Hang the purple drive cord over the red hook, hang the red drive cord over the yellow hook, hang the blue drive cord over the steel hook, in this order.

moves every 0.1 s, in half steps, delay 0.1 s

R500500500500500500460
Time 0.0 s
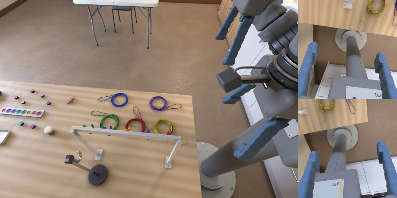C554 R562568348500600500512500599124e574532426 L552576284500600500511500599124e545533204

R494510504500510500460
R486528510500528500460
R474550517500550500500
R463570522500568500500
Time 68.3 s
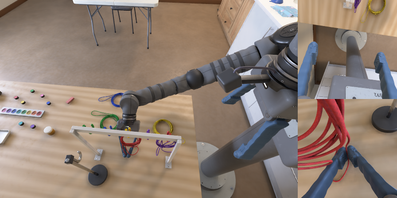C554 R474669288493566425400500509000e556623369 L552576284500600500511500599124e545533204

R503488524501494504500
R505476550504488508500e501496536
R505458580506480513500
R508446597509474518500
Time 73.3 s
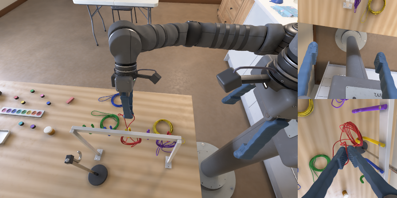C554 R482611310496593463492463408000e543575388 L552576284500600500511500599124e545533204

R504500442
R500502429
R493504430
R476506450
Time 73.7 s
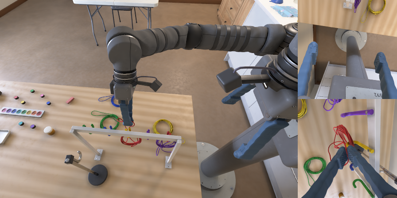C554 R482611301497593463492463407000e541575382 L552576284500600500511500599124e545533204

R464510469
R466528487
R477546493
R490542499
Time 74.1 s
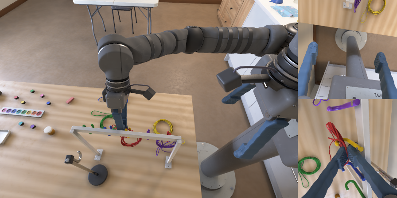C554 R477614296497593463492463408000e540573374 L552576284500600500511500599124e545533204

R497524503
hold
hold
hold
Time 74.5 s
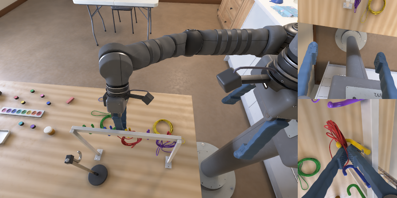C554 R476618296496593463492463408000e540576373 L552576284500600500511500599124e545533204

hold
hold
hold
hold
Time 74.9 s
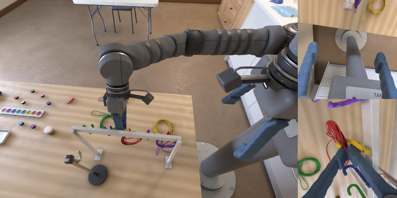C554 R476618296496593463492463408000e540577374 L552576284500600500511500599124e545533204

hold
hold
hold
hold
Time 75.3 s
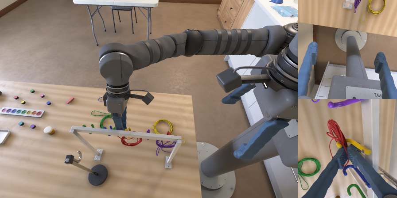C554 R476618296496593463492463408000e540577374 L552576284500600500511500599124e545533204

R499502502500500500513
R499504504
R499504508
R499502508
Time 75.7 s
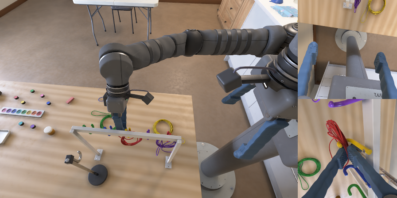C554 R476618297496593463492463408000e540577374 L552576284500600500511500599124e545533204

R502498507
R501492504
R501472511e501492504
R501450521500500500511
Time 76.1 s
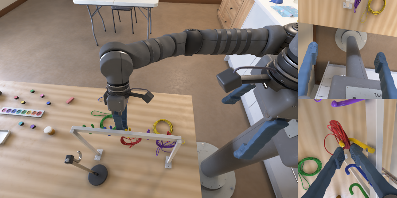C554 R476618298496593463492463408013e540577375 L552576284500600500511500599124e545533204

R505434554
R507432587
R507446606
R509466602
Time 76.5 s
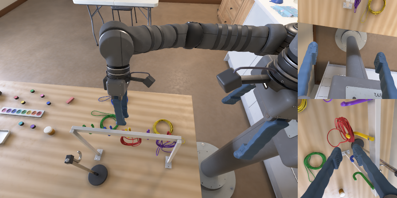C554 R477608307496593463492463408024e541573380 L552576284500600500511500599124e545533204

R507484570
R505494537
hold
hold
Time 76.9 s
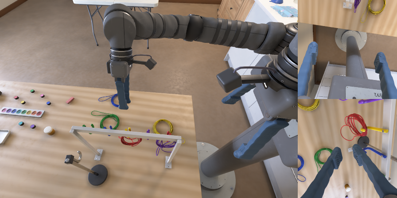C554 R478604318496593463492462408024e543571391 L552576284500600500511500599124e545533204

hold
hold
hold
hold
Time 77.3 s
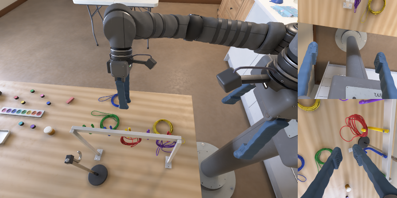C554 R478604318496593463492463408024e543570391 L552576284500600500511500599124e545533204

hold
hold
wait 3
R499500504500502500510
R500500519501514496500
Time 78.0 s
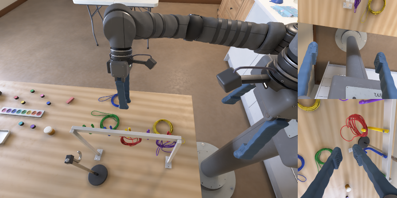C554 R478604318496593463492463408024e543570391 L552576284500600500511500599124e545533204

R500504538504532493500
R498518558508552488500
R493540573511566487500
R484564581511574485500
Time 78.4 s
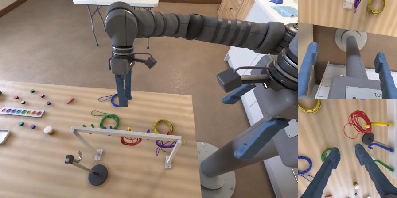C554 R478605323494594465478465409034e544571394 L552576284500600500511500599124e545533204

R479584584514578483500e514546528
R475596582514578483500
R473602582514578483500
R473604584514578483500
